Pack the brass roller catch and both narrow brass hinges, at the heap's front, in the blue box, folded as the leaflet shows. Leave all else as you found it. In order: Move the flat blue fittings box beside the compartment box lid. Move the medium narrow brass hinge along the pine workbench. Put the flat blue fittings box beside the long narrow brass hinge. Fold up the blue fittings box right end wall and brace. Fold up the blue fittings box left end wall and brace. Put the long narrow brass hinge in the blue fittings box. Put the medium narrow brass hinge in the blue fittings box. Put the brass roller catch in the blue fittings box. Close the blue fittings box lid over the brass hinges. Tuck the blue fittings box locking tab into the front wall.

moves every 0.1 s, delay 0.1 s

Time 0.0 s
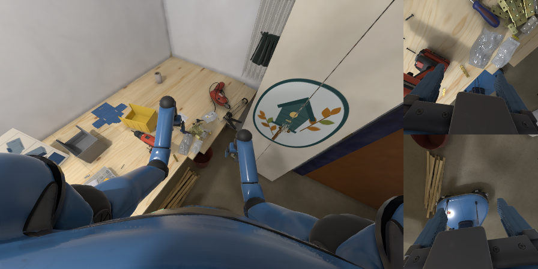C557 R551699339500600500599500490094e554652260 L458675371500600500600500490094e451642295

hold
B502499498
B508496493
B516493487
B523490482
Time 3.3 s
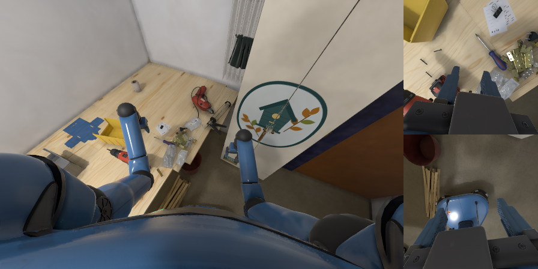C557 R551699339500600500600500490094e554652260 L408670366493598520597502522034e436646285

L447496494506491502500
L447498494506491502500
L447500495506491502500
L447501495505491502500
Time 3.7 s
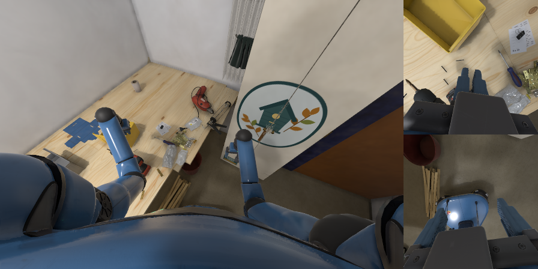C557 R551699339500600500600500490094e554652260 L384669363488595528593501536010e428645283

L448503494504491502500
L447505495504491502500
L447508495504491502500
L449510495503492502500
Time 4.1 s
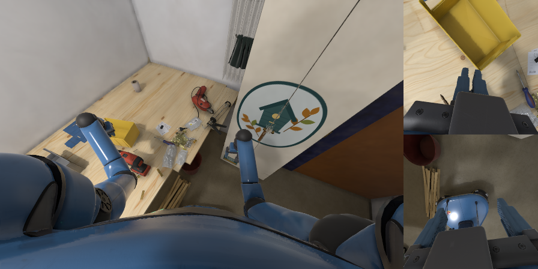C557 R551699339500600500600500490094e554652260 L360671361482593532588500548010e420643283

L450511495503492502500
L450512495503492503500
L450514495503492503500
L449514496502493502500
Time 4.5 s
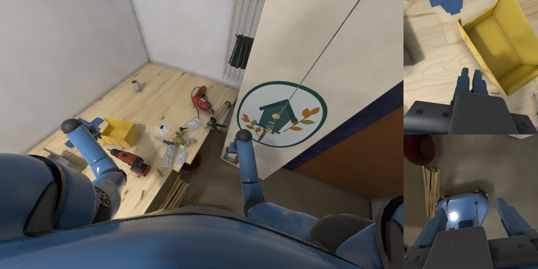C557 R551699339500600500600500490094e554652260 L338676359475591533581500559010e410639284

L449514496502493502500
L449513495503492502500
L450513495503492502500
L458510496502494502500
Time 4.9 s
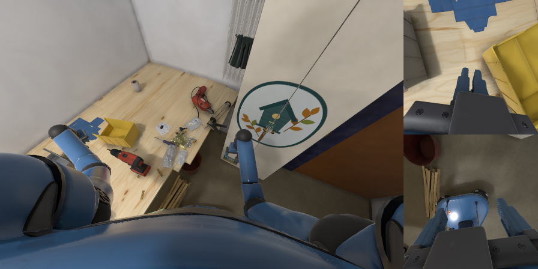C557 R551699339500600500600500490094e554652260 L315683356469589534573500568010e398630287

L469507498501495502500
L483503500
hold
hold
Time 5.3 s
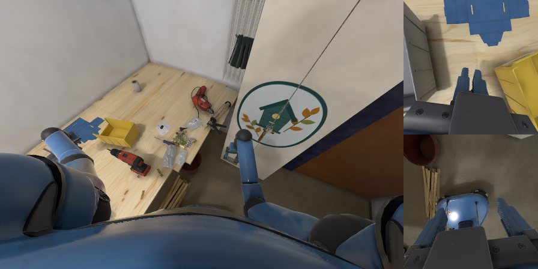C557 R551699339500600500600500490094e554652260 L303686355466588533569500572010e387618291

hold
hold
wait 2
R500500500
R500502500
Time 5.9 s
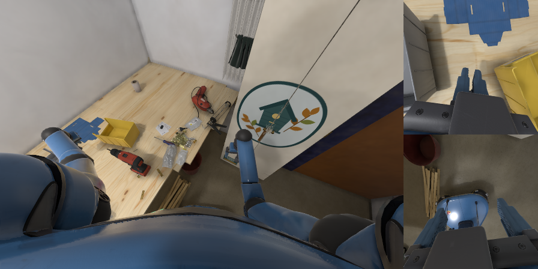C557 R551699339500600500600500490094e554652260 L303686355466588533569500572010e387618291

R500504500e500504500 Le501507499
R500505499e500507500
R500505499e500507500
R500506500e500507500 Le501509499
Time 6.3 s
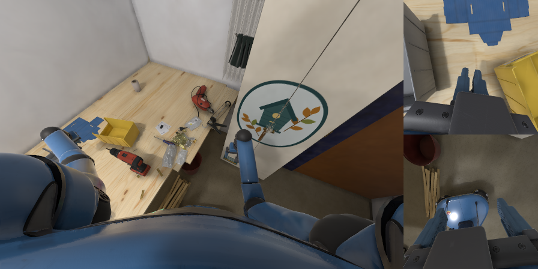C557 R551699339500600500600500490094e554652260 L303684355466588533569500572010e388618291

R500508500e500508500 Le502511498
R500509500e500509500 Le501512499
R501510500e500510500 Le501512499
R501511500e500511500 L500499500e501513499
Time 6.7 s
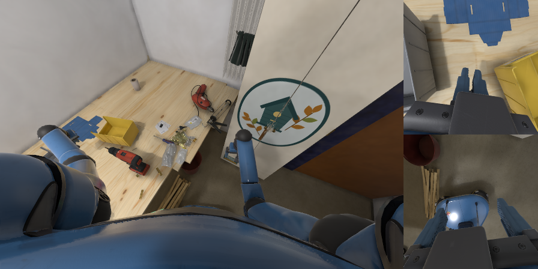C557 R551699339500600500600500490094e554652260 L303680355466588533569500572010e388619290

R500512500e500513500 Le501514499
R500513500e500514500 Le501515499
R500514500e500515500 Le500515499
R500515500e500515500 Le500516500
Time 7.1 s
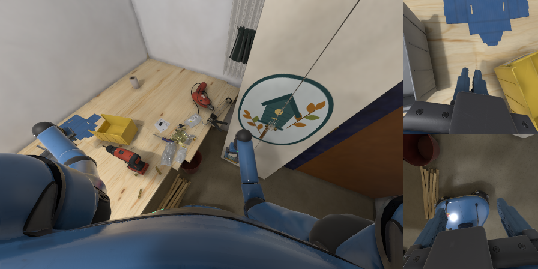C557 R551699339500600500600500490094e554652260 L303675355466588533569500572010e389620290

R500516500e500516500 Le500516500
R500516500e500517500 Le499517500
R500517500e500518500 L500499500e499517500
R500518500e500519500 Le499517501
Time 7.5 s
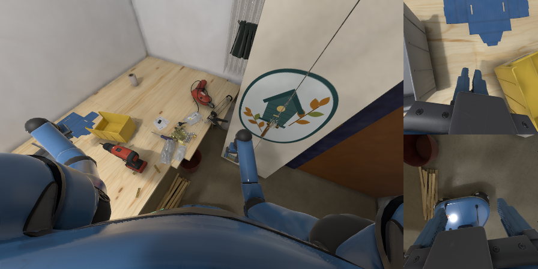C557 R551699339500600500600500490094e554652260 L303667355466588533569500572010e389620290

R500519499e500519500 Le498517501
R500520499e500520500 Le498517501
R500520500e500520500 Le498517501
R500521500e500520500 Le497516501
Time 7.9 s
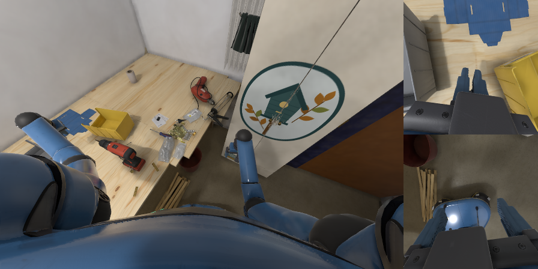C557 R551699339500600500600500490094e554652260 L303659355466588533569500572010e388619290

R500521500e500520500 Le497515502
R500522500e500520500 Le497515502
R500522500e500520500 Le497515502
R500522500e500520499 Le496515502
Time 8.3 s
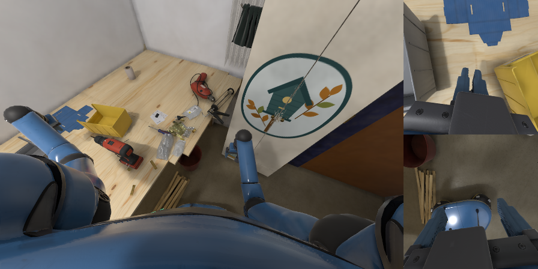C557 R551700339500600500600500490094e554652260 L303650355466588533569500572010e387617291

R500523499e500520499 Le496514502
R500521499e500520499 Le496513502
R500519500e500520500 Le496513502
R500518500e500520500 Le496513502
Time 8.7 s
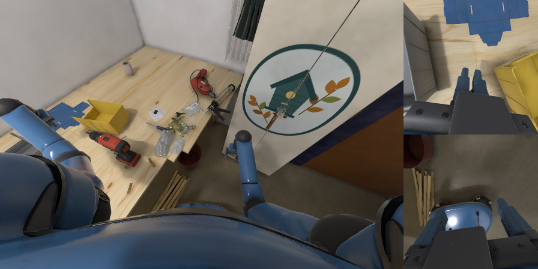C557 R551701338500600500600500490094e554652259 L303641355466588533569500572010e385614292

R500520500e500520500 Le496513502
R501521500e500520500 Le496512503
R501519500e500520500 Le496512503
R500519500e500520500 Le496512503
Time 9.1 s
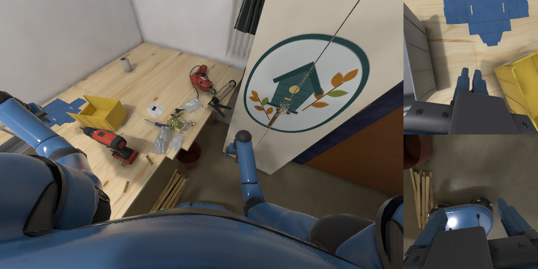C557 R551701339500600500600500490094e554652259 L303632355466588533569500572010e384611293

R500520500e500520500 Le495511503
R500520500e500520500 Le495511503
R500520500e500520500 Le495511503
R500520500e500520500 Le495510503
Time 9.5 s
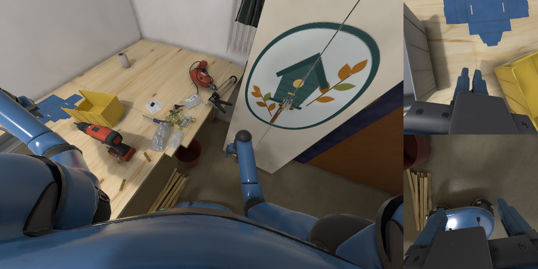C557 R551701339500600500600500490094e554652259 L303623355466588533569500572010e382607295

R500519500e500520500 Le496510503
R500519500e500520500 Le496510503
R500520500e500520500 Le496509503
R500520499e500520500 Le496509503
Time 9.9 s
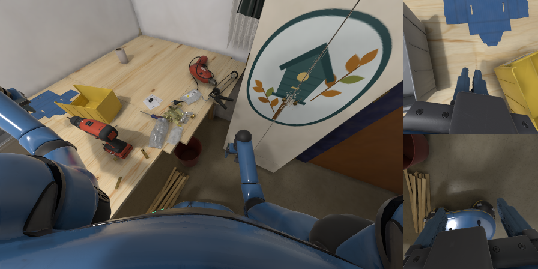C557 R551701339500600500600500490094e554652260 L303614355466588533569500572010e380602296

R500519499e500520500 Le496509503
R500517500e500520500 Le496508502
R500517500e500520501 Le496508502
R500516500e500520501 Le496508502
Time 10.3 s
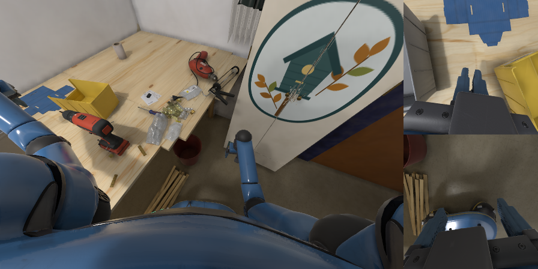C557 R551700339500600500600500490094e554652259 L303605355466588533569500572010e378597297

R500516500e500519500 Le496507502
R500515500e500516500 Le497505502
R500513500e500513500 Le498505501
R500512500e500512500 L500500500e498505501
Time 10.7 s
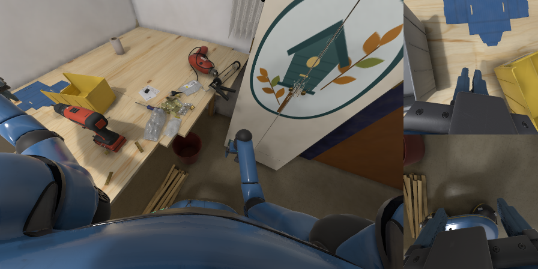C557 R551699339500600500600500490094e554652260 L303596355466588533569500572010e376591299

R500512500e500512500 Le498505501
R500511500e500511500 Le498504501
R500510500e500509500 Le498503501
R500508500e500508500 L500500499e499503500
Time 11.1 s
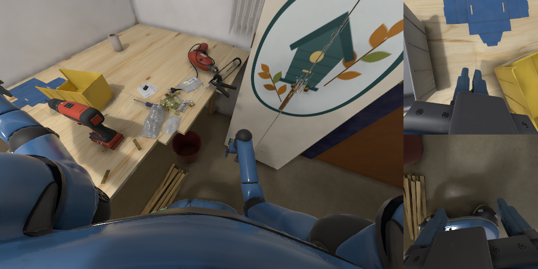C557 R551699339500600500600500490094e554652260 L303591356466588533569500572010e375588299

R500507500e500507500 Le499503500
R500506500e500506500
R500505500e500505500
R501504500e500504500 L500501500
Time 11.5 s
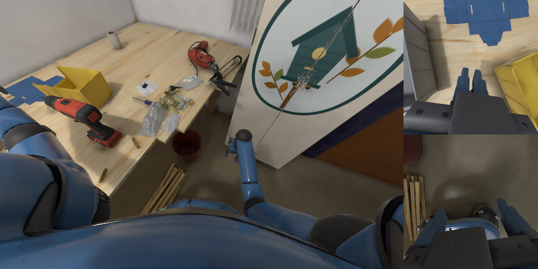C557 R551699339500600500600500490094e554652260 L303588355466588533569500572010e375585300

R501503500e500503500
hold
hold
hold
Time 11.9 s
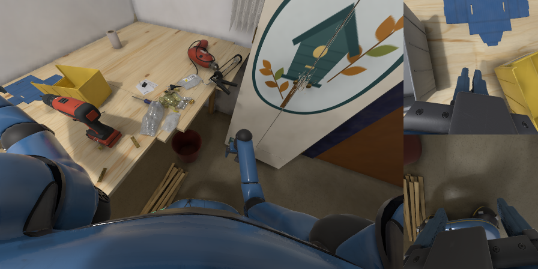C557 R551699339500600500600500490094e554652260 L303587355466588533569500572010e375584300

L495510507503503503490
L490521516507506505500
L487528520508507506500
L485528521509507507500
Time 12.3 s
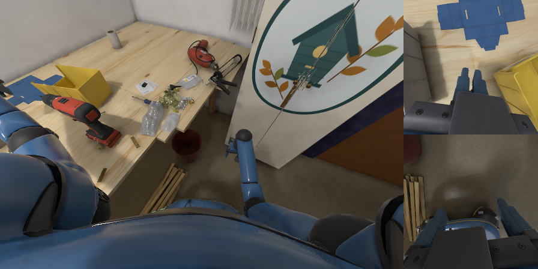C557 R551699339500600500600500490094e554652260 L300593360464584540574499568010e375588299

L486527523509507508500
L487525523509506507500
L488522524508505506500
L488519523507503506500
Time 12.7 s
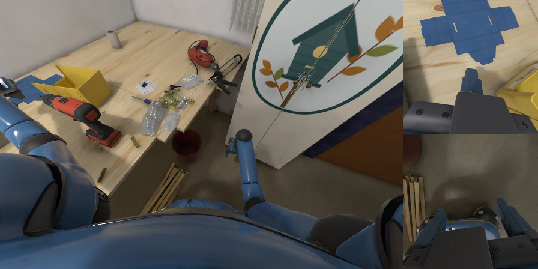C557 R551699339500600500600500490094e554652260 L294605370460574554580499560000e377595297

L488516524506502505500
L488515524506502504500
L488513524506502504500
L489514522505501504500
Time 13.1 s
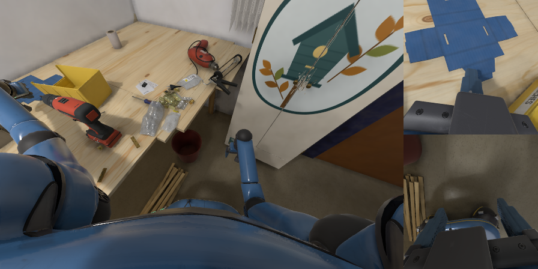C557 R551699339500600500600500490094e554652260 L289612381458566562582499557000e377593299

L493512515503501503500
L497510507502500502500
L499509503
L500510501
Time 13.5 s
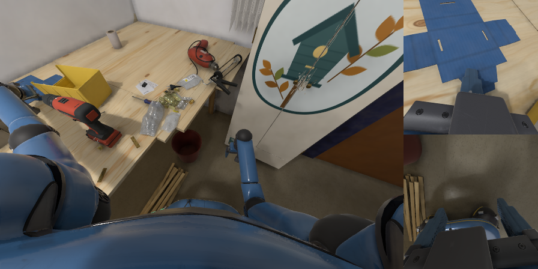C557 R551699339500600500600500490094e554652260 L286618386456562565583500556000e376587300

L500506500
hold
R499500500 L500504500
hold
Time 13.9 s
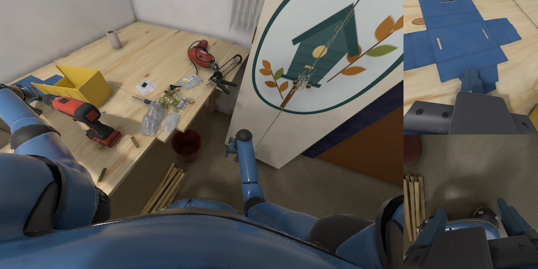C557 R551699339500600500599500490094e553652260 L285619386455561565582500557000e376587301

hold
R500500500 L504505496498499498500
L507505491497496497500
L509506489497495497500
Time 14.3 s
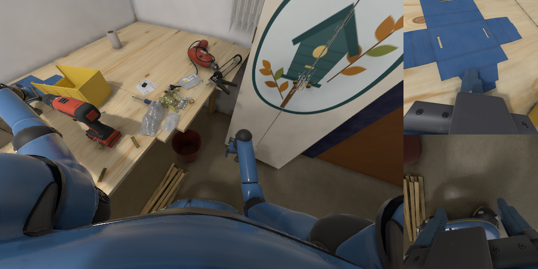C557 R551699339500600500600500490094e554652260 L286619385455562564582500558000e376589301

L509506488496495497500
L508506488496495497500
L508504489497495497500
L510504487496495496500
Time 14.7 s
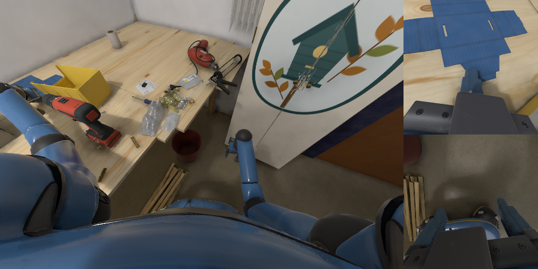C557 R551699339500600500600500490094e554652260 L290619380452566558577500564000e380598299

L509502487496495496524
L505494491497496497500
L498485494498497499500
L488481490499495499500
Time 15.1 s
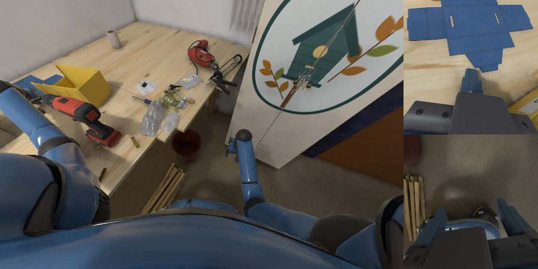C557 R551699339500600500600500490094e554652260 L293618376451570552573499569003e382602299

L479486483499492498500
L474489480499490499500
L473491480499490499500
L476492481499491499500
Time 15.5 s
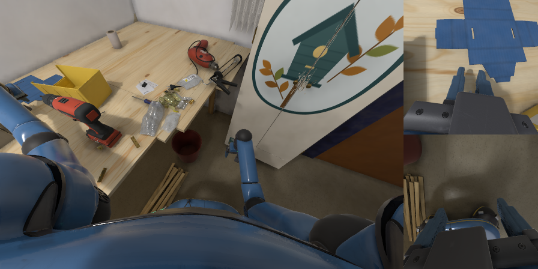C557 R551699339500600500600500490094e554652260 L283612369446571545564499577024e378595299

L480493483499492499500
L488496490500495500500
hold
hold
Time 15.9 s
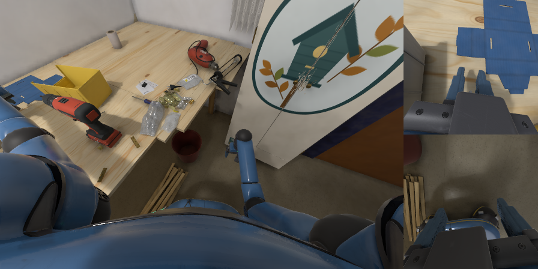C557 R551699339500600500600500490094e554652260 L276610364443572539556499583024e374587297

hold
L504500508500505501540
L508502516501510502540
L510503521501513504540
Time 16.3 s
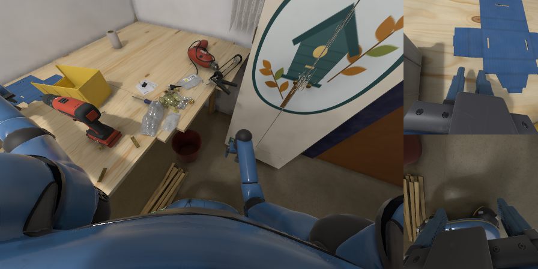C557 R551699339500600500600500490094e554652260 L277610366444571542560500580024e374587298

L512505524502515504540
L512505525502516504540
L511505524502515504540
L509505520502511503529
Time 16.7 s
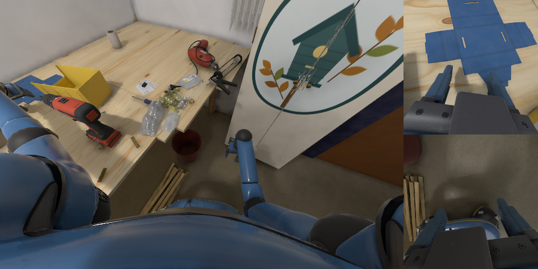C557 R551699339500600500600500490094e554652260 L282612377451567556577502564072e375588299

L508505515502507502500
L506504513502504502500
L505505514502503501500
L505505514502502501500
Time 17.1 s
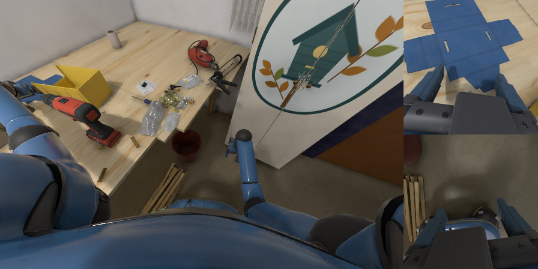C557 R551699339500600500600500490094e554652260 L285615384455564562583503556094e376587300

L505504512502502502500
L504503507
hold
hold
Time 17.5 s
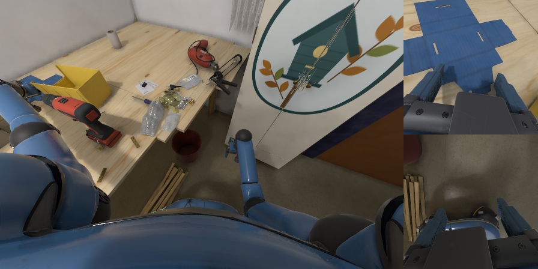C557 R551699339500600500600500490094e554652260 L287616388455562565584504554094e377586302

hold
hold
L501504499
L501508497
L499508494500499500500
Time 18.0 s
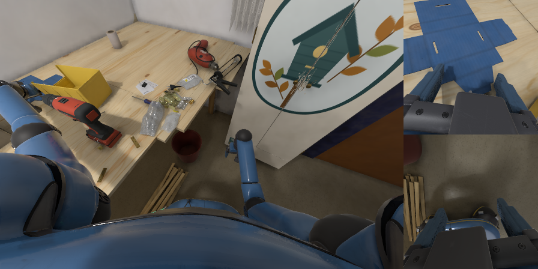C557 R551699339500600500600500490094e554652260 L287617388455562565584503554094e377587302

L497505491500497500500
L495502488500496500500
L494502485500495499500
L493502484500493499500
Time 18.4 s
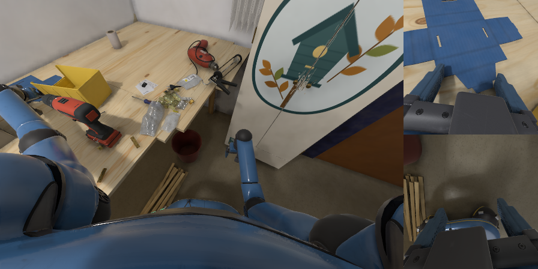C557 R551699339500600500600500490094e553652260 L286619384453561563581503558094e377592300

L493502484500491499500
L494502485500490499500
L495502488501491499500
L497501493500495500500
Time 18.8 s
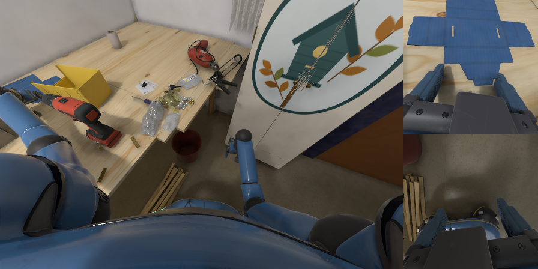C557 R551699339500600500600500490094e554652260 L283619377446562557573500569094e378598298

hold
L500501499
hold
hold
